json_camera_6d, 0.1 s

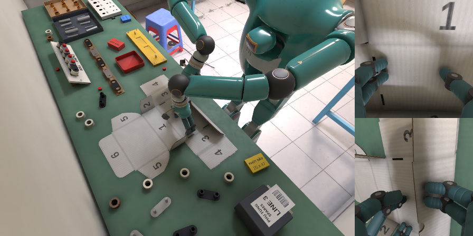R 12 -104 920, -40 73 55, 73 -11 68, 30, tips 0 -24 130, 12 23 131, -12 22 131. L 22 21 878, 8 55 83, -55 -67 49, 80, tips 0 49 146, 12 -48 147, -12 -48 147. Base. Camera 751, -1 -57 -82
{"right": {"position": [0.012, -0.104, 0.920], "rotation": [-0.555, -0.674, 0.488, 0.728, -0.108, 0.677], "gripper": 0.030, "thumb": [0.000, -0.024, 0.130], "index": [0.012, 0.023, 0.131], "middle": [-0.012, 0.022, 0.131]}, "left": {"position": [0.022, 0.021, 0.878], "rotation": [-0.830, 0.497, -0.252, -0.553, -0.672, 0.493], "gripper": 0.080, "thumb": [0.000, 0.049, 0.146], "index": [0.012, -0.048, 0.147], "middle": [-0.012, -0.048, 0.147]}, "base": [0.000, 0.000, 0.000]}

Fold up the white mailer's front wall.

{"right": {"position": [0.023, -0.116, 0.927], "rotation": [-0.554, -0.675, 0.487, 0.756, -0.163, 0.634], "gripper": 0.032, "thumb": [0.000, -0.025, 0.129], "index": [0.012, 0.024, 0.131], "middle": [-0.012, 0.027, 0.133]}, "left": {"position": [0.025, 0.030, 0.894], "rotation": [-0.831, 0.509, -0.226, -0.550, -0.689, 0.472], "gripper": 0.065, "thumb": [0.000, 0.048, 0.146], "index": [0.012, -0.038, 0.149], "middle": [-0.012, -0.048, 0.147]}, "base": [0.000, 0.000, 0.000]}
